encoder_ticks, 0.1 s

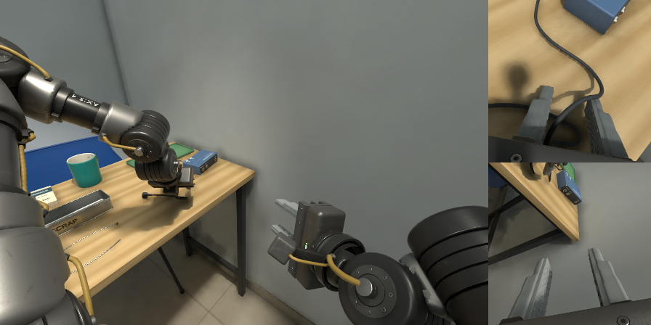R joints 94 0 -75 126 -61 -54 -116, 415 188 906, 49 82 -28, 35 11 93, 40. L joints -19 126 4 129 -55 -28 0, 468 557 798, 54 42 -73, 62 -79 0, 34. Torso joints 460. Camera 124 55 1184, 71 53 -47, 60 -80 0
3112,2044,1198,3483,1354,1437,729,40,1836,3478,2098,3521,1425,1732,2043,34,460

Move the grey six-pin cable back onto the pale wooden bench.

3113,2044,1198,3485,1353,1436,731,40,1888,3499,2093,3547,1402,1769,2067,37,460
